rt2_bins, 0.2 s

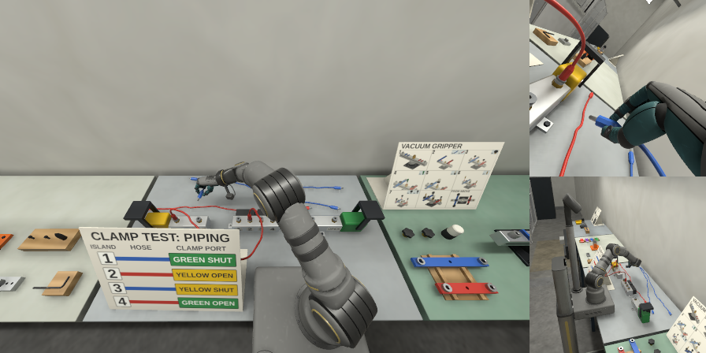R 453 418 106, -3 46 -89, 10 88 46, 3, tips 15 28 104, 14 49 105, 5 38 52. Base. Camera 18 159 700, 66 0 -75, -1 -100 0

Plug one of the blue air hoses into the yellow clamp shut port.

0 121 127 131 127 107 149 254 128 128 128 128 128 128 128 128 128 128 128 128
